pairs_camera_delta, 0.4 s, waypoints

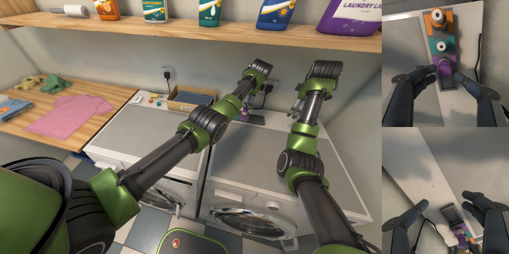R 507 -80 685, 0 69 73, -62 57 -54, 64, tips 0 -41 145, 12 40 146, -12 39 146. L 318 -127 773, 2 67 74, 47 -66 58, 33, tips 0 26 145, 12 -24 146, -12 -25 147. Base. Camera 583, 0 -69 -73

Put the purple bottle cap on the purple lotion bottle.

R: grip=+1 thumb thumb_x=+0 thumb_y=+0 thumb_z=+0 index index_x=+0 index_y=+0 index_z=+0 middle middle_x=+0 middle_y=+0 middle_z=+0 | L: position x=+0 y=+8 z=+11 grip=-1 thumb thumb_x=+0 thumb_y=+0 thumb_z=+0 index index_x=+0 index_y=+0 index_z=+0 middle middle_x=+0 middle_y=+0 middle_z=+0 | base forward=+0 left=+0 turn_left=+0.0
